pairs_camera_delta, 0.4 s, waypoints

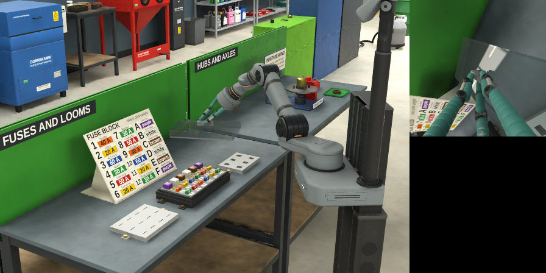R -2 -76 2771, -67 59 45, 59 6 80, 19. Base. Camera 1875, 0 -94 -35

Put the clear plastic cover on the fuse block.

position x=+70 y=+25 z=-97 rotation rx=-0.5 ry=-19.0 rz=-11.7 grip=-19 | base forward=+0 left=+0 turn_left=+0.0
